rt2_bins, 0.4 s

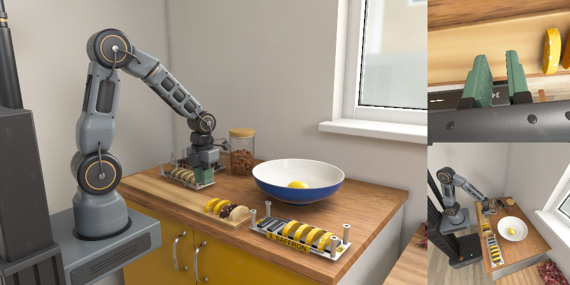R 371 -98 983, 0 1 -100, 1 -100 -1, 19. Base. Camera -378 -805 1362, 73 64 -24, 65 -76 -3

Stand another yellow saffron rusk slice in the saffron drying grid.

0 95 86 123 127 127 125 202 128 128 128
